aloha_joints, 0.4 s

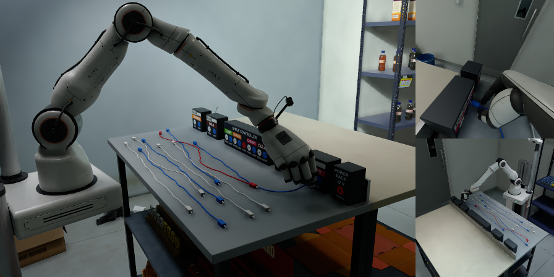R joints 27 35 97 -70 41 122, 648 -409 44, 38 -6 -92, -26 -96 -4, 4, tips 21 48 176, 23 84 178, 9 62 104, -14 58 89, -31 57 80. Torso joints 528. Base. Camera -206 -1062 492, 57 77 -28, 79 -61 -4
[0.472, 0.607, 1.687, -1.219, 0.714, 2.124, 0.03, 0.021, 0.048, 0.176, 0.023, 0.084, 0.178, 0.009, 0.062, 0.104, -0.014, 0.058, 0.089, -0.031, 0.057, 0.080, 0.528, 0.000, 0.000, 0.000]

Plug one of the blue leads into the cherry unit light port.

[0.474, 0.610, 1.690, -1.225, 0.709, 2.134, 0.04, 0.021, 0.047, 0.176, 0.022, 0.086, 0.178, 0.009, 0.062, 0.106, -0.014, 0.057, 0.093, -0.031, 0.057, 0.083, 0.528, 0.000, 0.000, 0.000]
